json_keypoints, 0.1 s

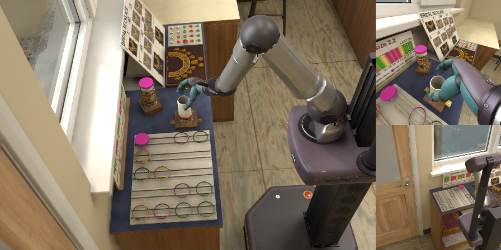R 510 -251 141, 57 8 -82, 23 -97 7, 69, tips 15 5 125, 24 89 125, 6 88 125, -9 41 66, -21 39 59. Base. Camera 451 798 1297, 3 -62 -78, -100 3 -6
{"arm": {"points": [441.7, -260.4, 239.3, 499.6, -208.0, 138.0, 520.2, -294.0, 144.0], "thumb": [15.4, 5.1, 124.8], "index": [23.5, 88.9, 125.3], "middle": [6.5, 88.4, 125.2], "ring": [-9.5, 40.7, 65.7], "little": [-20.9, 39.4, 59.3]}, "base": [0.0, 0.0, 0.000]}

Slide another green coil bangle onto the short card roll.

{"arm": {"points": [436.7, -236.9, 296.8, 489.7, -179.5, 195.5, 517.8, -263.7, 201.5], "thumb": [15.5, 4.8, 124.8], "index": [23.5, 89.1, 125.3], "middle": [6.5, 88.6, 125.2], "ring": [-9.5, 40.8, 65.8], "little": [-20.6, 39.4, 59.3]}}
